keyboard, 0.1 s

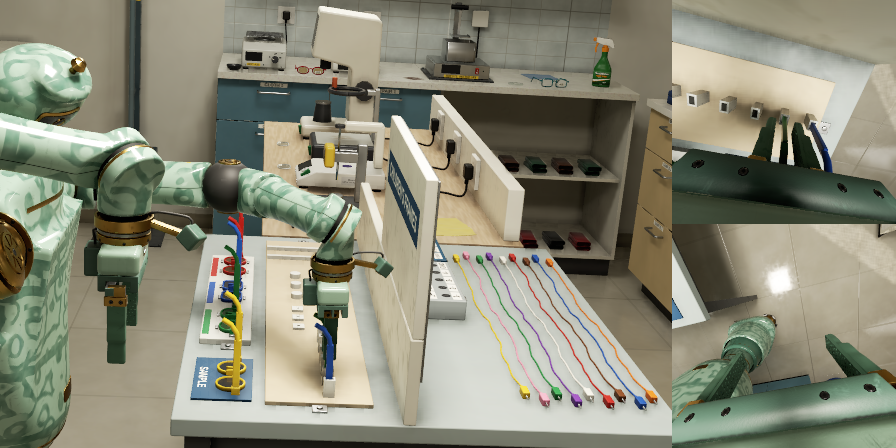R -226 523 1271, 0 100 0, 6 0 -100, 110. L 33 689 1663, 2 100 0, 6 0 -100, 23. Base. Camera 751, 2 28 96, 100 -6 0

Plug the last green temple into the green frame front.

L> x23
